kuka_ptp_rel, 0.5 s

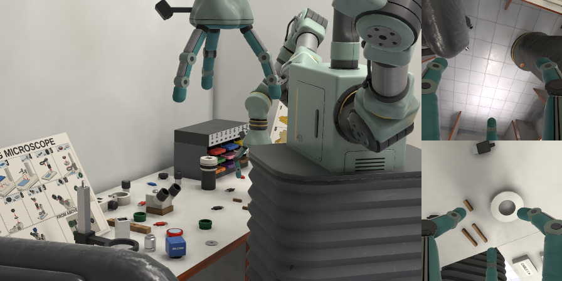R joints 43 130 -106 116 -82 35 -24, 21 -596 85, 4 4 -100, -97 26 -2, 90, tips 0 -53 147, 46 26 147, -46 26 147. L joints 151 49 -127 75 -119 148 -131, 426 419 506, -1 0 -100, 0 -100 0, 142, tips 0 82 147, 71 -41 147, -71 -41 147. Torso joints 335. Base. Camera 692 1380 638, -25 -95 -21, -97 25 2

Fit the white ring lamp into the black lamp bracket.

R: PTP_REL {A1 0.81, A2 -1.79, A3 -4.02, A4 -3.24, A5 -0.47, A6 -2.42, A7 -0.46}
R: GRIP(90.1)
